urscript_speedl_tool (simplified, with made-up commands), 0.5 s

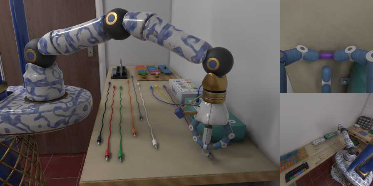R 194 350 557, 0 100 0, 43 0 90, 28, tips 0 -22 132, 19 11 132, -19 11 132. Base. Camera 1215, 0 31 95, 100 0 0

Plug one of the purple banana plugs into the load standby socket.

speedl(in_tool([0.002, -0.001, 0.024, 0.00, 0.00, -0.01]), a=5)
rq_move(205)
set_thumb([0.000, 0.000, 0.000])
set_index([0.000, 0.000, 0.000])
set_middle([0.000, 0.000, 0.000])
set_base([0.000, 0.000, 0.000])
